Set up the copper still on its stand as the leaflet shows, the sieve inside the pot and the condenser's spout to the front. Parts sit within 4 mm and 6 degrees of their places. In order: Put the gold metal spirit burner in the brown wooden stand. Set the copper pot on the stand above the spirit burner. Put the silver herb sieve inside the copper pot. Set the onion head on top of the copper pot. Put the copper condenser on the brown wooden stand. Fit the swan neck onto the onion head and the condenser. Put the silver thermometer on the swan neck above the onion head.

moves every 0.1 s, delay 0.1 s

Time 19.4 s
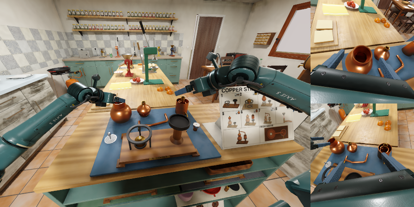C531 R539549361457558570586501552110e624544287 L447572380521557580597501474102e402566274 E483531

R502501501500501500500
R501501501500501500500
R500500500
hold
hold
hold
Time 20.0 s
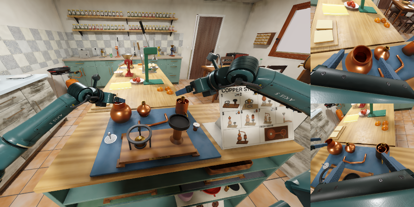C531 R540550361459558571587500550110e624544287 L447572380521557580597501474102e402566274 E483531

L502504504
L504509509
L505515514
L506518517
L505519516
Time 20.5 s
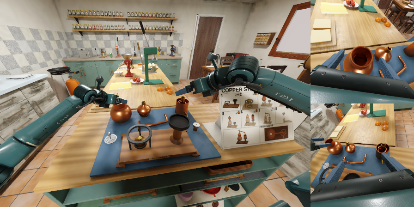C531 R540550361459558571587500550110e624544287 L449577385521557580597501474102e405567275 E483531

L504517515
L503513512
L502510508
L502506504
L501502502
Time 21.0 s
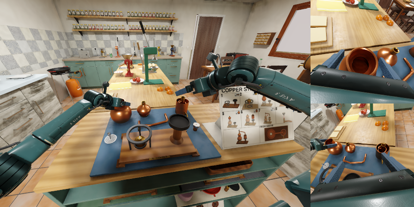C531 R540550361459558571587500550110e624544287 L451584391521557580597501474102e411569279 E483531

L500500501
hold
L500500500
hold
L500500500500500500460
L500500500500500500460
L500500500500500500460
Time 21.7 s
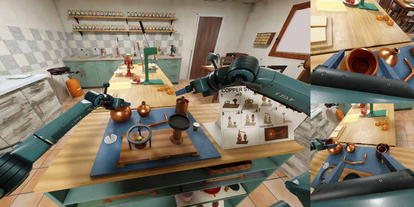C531 R540550361459558571587500550110e624544287 L451584391521557580597501474096e412569279 E483531

L500500500500500500460
L500500500500500500460
L500500500500500500460
L500500500500500500490
L500500500500500500490
L500500500500500500490
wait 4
L501494500
